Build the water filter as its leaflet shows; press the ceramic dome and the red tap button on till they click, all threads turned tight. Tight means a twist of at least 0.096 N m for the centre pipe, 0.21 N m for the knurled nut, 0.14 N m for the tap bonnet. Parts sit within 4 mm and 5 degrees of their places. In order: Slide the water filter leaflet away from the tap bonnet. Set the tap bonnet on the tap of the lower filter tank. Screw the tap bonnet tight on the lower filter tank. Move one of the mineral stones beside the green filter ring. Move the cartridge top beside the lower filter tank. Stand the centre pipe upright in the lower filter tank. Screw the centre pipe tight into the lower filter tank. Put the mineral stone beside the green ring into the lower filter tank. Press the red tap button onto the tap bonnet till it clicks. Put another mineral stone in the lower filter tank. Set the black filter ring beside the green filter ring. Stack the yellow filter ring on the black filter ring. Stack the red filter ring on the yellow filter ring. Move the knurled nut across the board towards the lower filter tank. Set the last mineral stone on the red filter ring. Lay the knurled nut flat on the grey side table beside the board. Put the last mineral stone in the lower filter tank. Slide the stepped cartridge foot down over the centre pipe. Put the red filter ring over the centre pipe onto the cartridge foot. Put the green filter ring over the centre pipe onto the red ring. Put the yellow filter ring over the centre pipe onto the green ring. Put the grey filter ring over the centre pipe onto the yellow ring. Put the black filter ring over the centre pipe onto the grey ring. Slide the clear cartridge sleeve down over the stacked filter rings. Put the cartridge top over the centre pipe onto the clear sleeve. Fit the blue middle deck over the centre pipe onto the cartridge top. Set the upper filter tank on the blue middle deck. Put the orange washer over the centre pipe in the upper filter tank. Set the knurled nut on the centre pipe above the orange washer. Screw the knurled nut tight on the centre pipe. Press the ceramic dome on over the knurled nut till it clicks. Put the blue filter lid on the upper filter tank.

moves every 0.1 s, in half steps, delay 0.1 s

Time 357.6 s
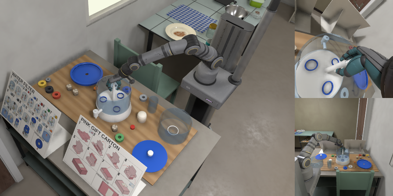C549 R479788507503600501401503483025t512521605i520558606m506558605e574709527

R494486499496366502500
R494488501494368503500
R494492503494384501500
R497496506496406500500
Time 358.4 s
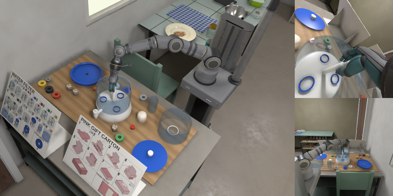C549 R478786507499600500473500404025t513520605i520558606m506558605e559729548

hold
hold
Rt500505500i500496500m500497500
Rt500507500i500494500m500495500
Rt500507500i500494500m500495500
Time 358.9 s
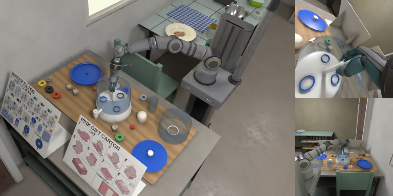C549 R479786507500600500475500403023t513521605i520557606m506557605e559729548

Rt500502500i500493500m500495500
R500500498t500501499i500493500m500495500
Ri500493499m500495500
Rt500503499i499497499m500499500
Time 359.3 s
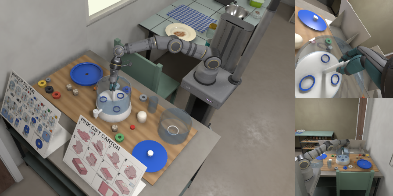C549 R479786507500600500475500403013t513524605i521550606m506551605e559729548

Rt501511498i499496499m500498499
Rt502517495i498494497m499496497
Rt502521493i498491496m499493496
R500500498502504500500t502519493
R500498498500524500500t502518494
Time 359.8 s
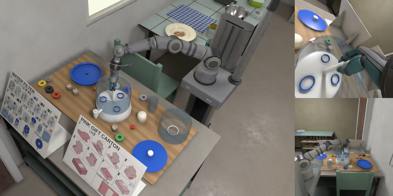C549 R479786507500600500475500403010t513526605i521548605m505549605e559730548

R500498498500552500500
R500500498500584500500
R498500498502610500500
R500502500502624500500
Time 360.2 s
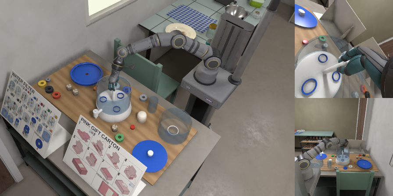C549 R479786507500600500449500414010t512526605i521548605m505549604e562722549

R498502502500632500500
R498502502500634500500
R498502504500636502500
R498500504500636502500
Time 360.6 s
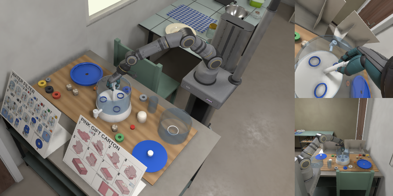C549 R479786507502600501406502466010t511526605i521548605m505550604e571709537

R498498504500636504500
R498498502502636504500
R498496502504632504500
R498498502504618504500
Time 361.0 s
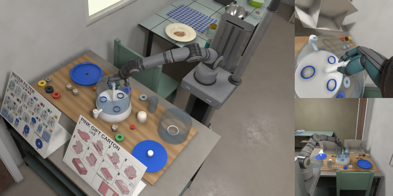C549 R479786507502600498407503536009t512527604i521548605m505549604e577715515

R500498502504596504500
R500498502504564504500
hold
hold
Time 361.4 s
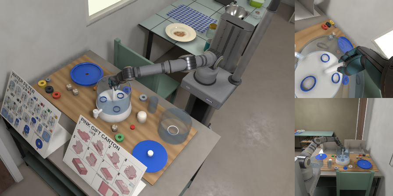C549 R478786507500600499435501576010t511527605i521548605m505550605e574729508

hold
hold
Rt504518494i497491497
Rt503514496i498493498m500495498
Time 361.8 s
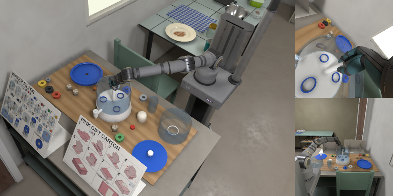C549 R478786507500600500437500578010t511526605i521548605m505550605e573731509

R500498502500498500500t501505499i499497499m500498499
Rt500499500i501500500m500501500
Rt500499500i500501500
R500500502500494500500t500499500i500502500m500502500
